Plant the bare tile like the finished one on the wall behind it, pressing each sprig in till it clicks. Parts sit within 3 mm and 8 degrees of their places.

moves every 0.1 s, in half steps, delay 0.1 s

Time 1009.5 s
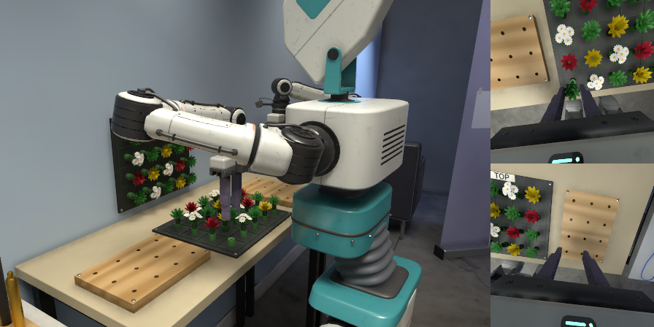C515 R532581575499600500552500585052e603535590 L491597480499600499553501585037e449521418

L498502501502500499500
hold
L499500498
L499504498500500500497
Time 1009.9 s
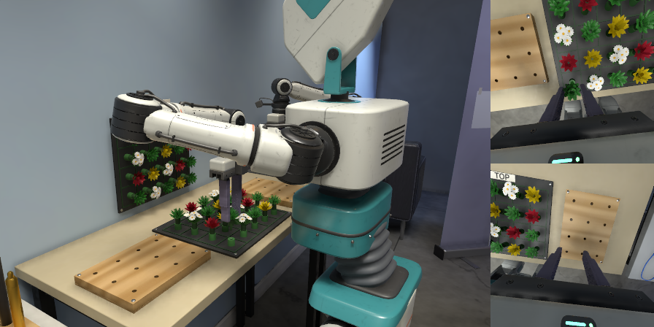C515 R532581575499600500552500585052e603535590 L491599480500600500553500585041e449522418

L500518500
L500532500
L500536500500500500507
L500534500
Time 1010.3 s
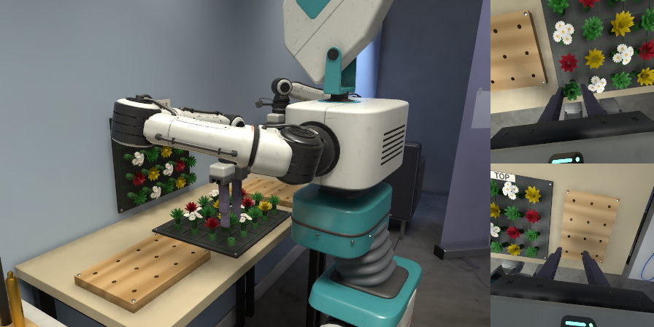C515 R532581575499600500552500585052e603535590 L490603480500600500553500585044e448524419

L500534500500500500507
L500532500
L500520500
hold
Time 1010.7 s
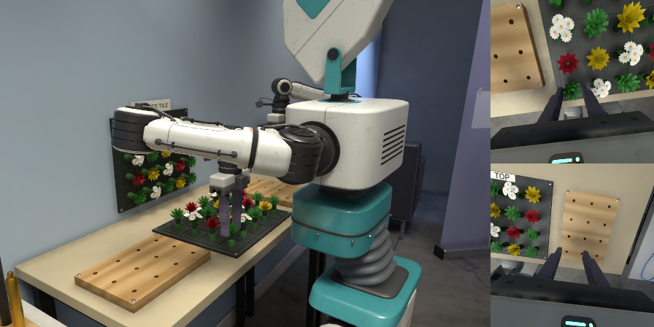C515 R532581575499600500552500585052e603535590 L490609480500600500553500585045e448527420

L499504498
L499496498
hold
hold
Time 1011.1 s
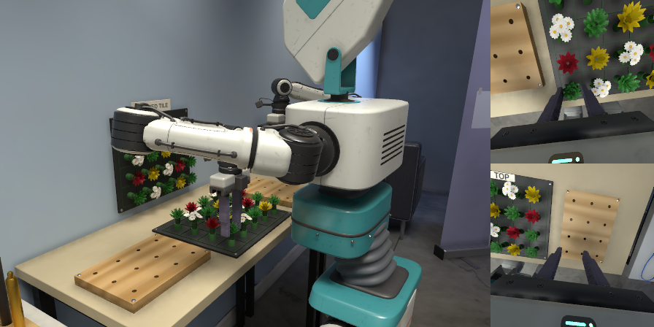C515 R532581575499600500552500585052e603535590 L491609480500600500553500585045e448528420

L498496501500500500510
L497496500500500500507
hold
hold
L500496500
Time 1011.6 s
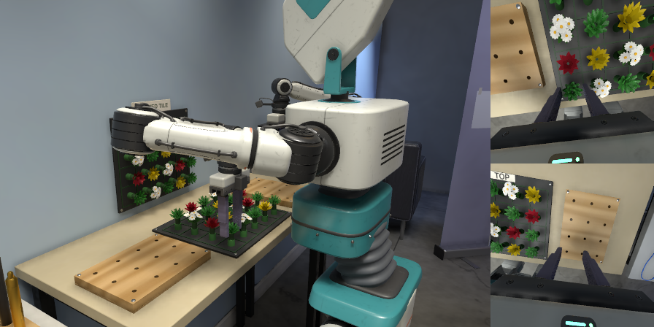C515 R532581575499600500552500585052e603535590 L490609480500600500553500585052e448528419

hold
L501496502
L500480500
L499462498
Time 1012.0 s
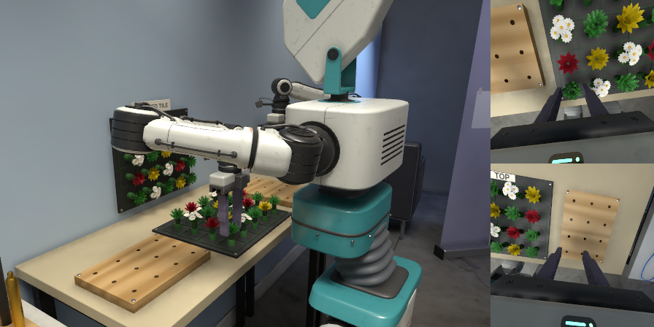C515 R532581575499600500552500585052e603535590 L490608480500600500553500585052e448527419

L498448497
L494442495e507466482
L483432488
L473422480
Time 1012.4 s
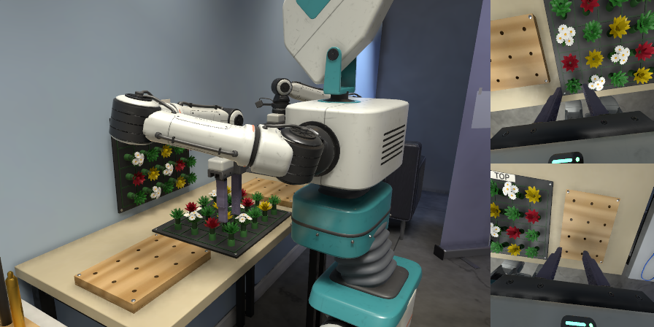C515 R532581575499600500552500585052e603535590 L489596479500600500553500585052e449522417

L463426473
L452436466
L442454456
L433472450
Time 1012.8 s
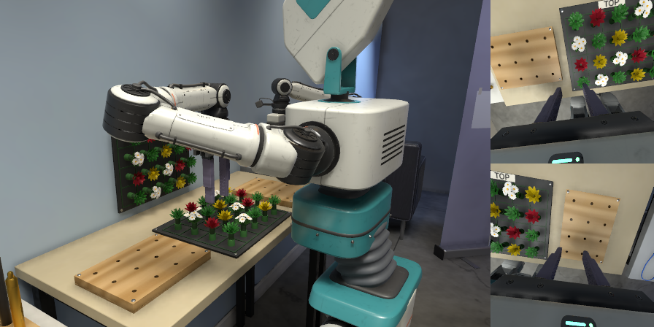C515 R532581575499600500552500585052e603535590 L482582474500600501553499585052e451517405

L429488448498500501500
L428498446
L432504448e519520439
L441508457
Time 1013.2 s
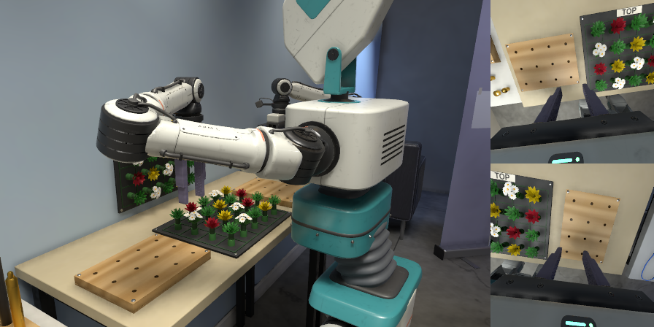C515 R532581575499600500552501585052e603535590 L465579461501600500553499585052e454522389

L464514475
L488516491
L500510500
hold
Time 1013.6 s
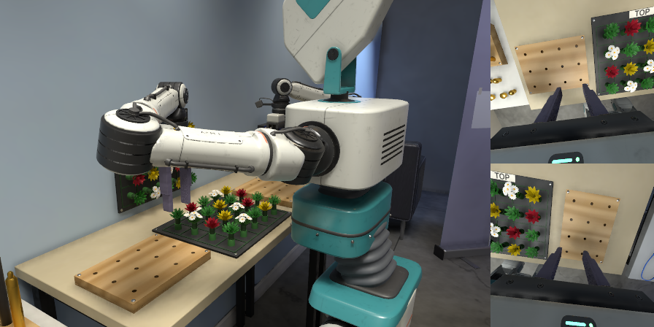C515 R532581575499600500552500585052e603535590 L459581456500600500553500585052e456525382

hold
L500500500
hold
hold
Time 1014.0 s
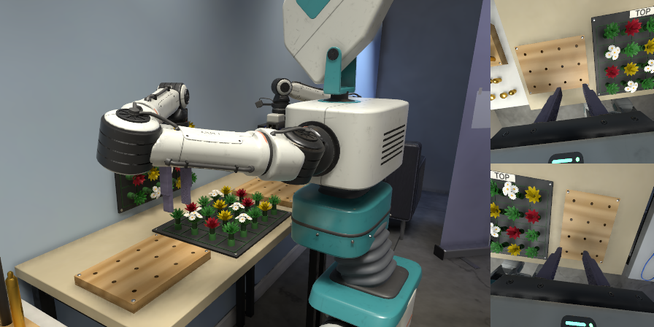C515 R532581575499600500552500585052e603535590 L459581456500600500553500585052e456525382

hold
hold
hold
hold
